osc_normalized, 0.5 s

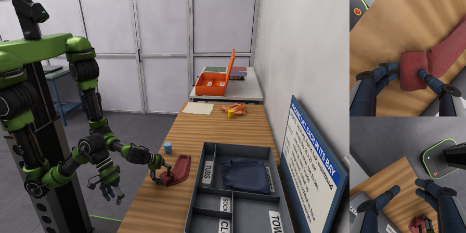R 421 -234 192, 0 0 -100, -91 42 0, 30, tips 0 -24 145, 12 23 147, -12 23 146. L 512 108 27, 24 19 -95, 75 59 30, 40, tips 0 29 146, 12 -28 147, -12 -28 147. Base. Camera 839 -819 849, -23 88 -42, 97 24 -5

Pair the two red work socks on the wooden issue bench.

[0.000, 0.000, 0.000, 0.000, 0.000, 0.000, 0.52, 0.000, 0.000, 0.000, 0.000, 0.000, 0.000, 0.000, 0.000, 0.000, 0.010, 0.010, -0.001, 0.033, -0.042, 0.000, 0.54, 0.000, -0.032, 0.000, 0.000, 0.035, -0.002, 0.000, 0.032, -0.002, 0.000, 0.000, 0.000]
